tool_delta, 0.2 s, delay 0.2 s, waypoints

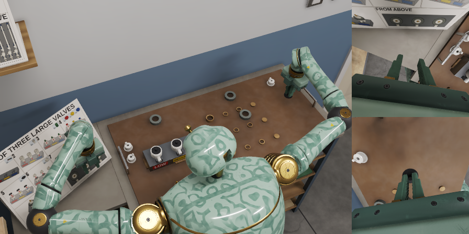R 506 1222 1135, 0 100 1, 53 1 -85, 10. L -304 1202 737, 0 100 0, 81 0 59, 35. Base. Camera 1348, 0 78 63, 100 -1 0

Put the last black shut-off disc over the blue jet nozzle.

R501500501500499500491 L500501500500499499500 B498439500
